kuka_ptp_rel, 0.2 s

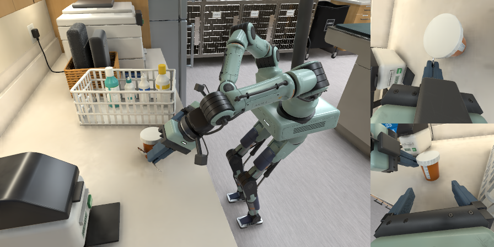R joints -47 62 1 73 51 -33 120, 493 323 36, 83 44 -35, 47 -88 0, 94. L joints 48 42 49 55 -24 41 -105, 587 439 49, 70 -16 -69, -71 -20 -67, 5. Torso joints 287. Camera 602 943 489, -17 -82 -55, -98 20 1

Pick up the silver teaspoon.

L: PTP_REL {A1 0.73, A2 -2.06, A3 -0.30, A4 2.04, A5 0.97, A6 3.71, A7 1.89}
L: GRIP(0.0)
